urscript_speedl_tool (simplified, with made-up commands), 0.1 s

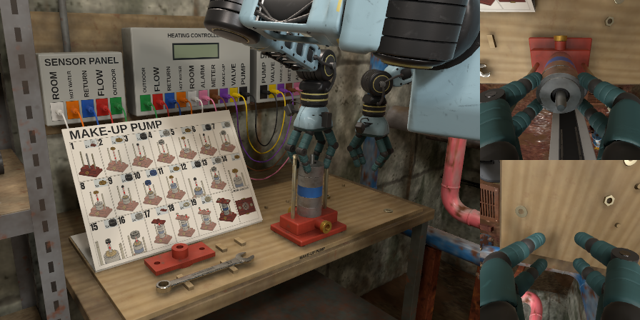R 357 339 1128, -1 100 0, -77 -1 64, 33, tips 18 -25 131, 19 25 131, -19 25 132, -19 -24 131. L 163 281 933, 0 100 0, 82 0 57, 39, tips 19 27 130, 19 -28 131, -19 -28 131, -19 29 131. Base. Camera 464, 0 28 96, 100 0 0

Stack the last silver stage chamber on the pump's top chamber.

right: speedl(in_tool([0.000, 0.000, 0.000, 0.00, 0.00, 0.00]), a=5)
right: rq_move(181)
right: set_thumb([0.000, 0.000, 0.000])
right: set_index([0.000, 0.000, 0.000])
right: set_middle([0.000, 0.000, 0.000])
right: set_ring([0.000, 0.000, 0.000])
left: speedl(in_tool([0.000, 0.000, 0.000, 0.00, -0.02, -0.09]), a=5)
left: rq_move(198)
left: set_thumb([0.000, 0.060, 0.010])
left: set_index([-0.010, -0.110, 0.030])
left: set_middle([-0.010, -0.130, 0.030])
left: set_ring([-0.010, 0.140, 0.030])
set_base([0.000, 0.000, 0.00])
